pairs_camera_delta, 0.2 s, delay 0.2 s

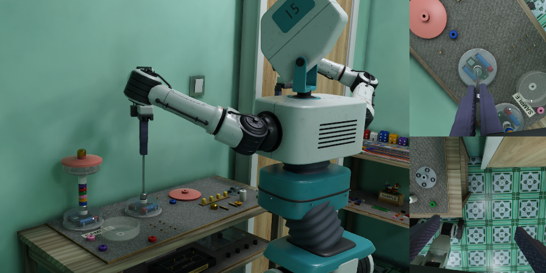R 347 -83 1870, -4 98 21, 81 -10 58, 128. L -212 50 1573, -4 98 21, 26 21 -94, 7. Base. Camera 621, 3 -98 -21

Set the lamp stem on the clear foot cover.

R: position x=+0 y=+0 z=+0 | L: position x=+0 y=+1 z=+0 rotation rx=-1.7 ry=+49.6 rz=+10.8 grip=-7 | base forward=+0 left=+0 turn_left=+0.0
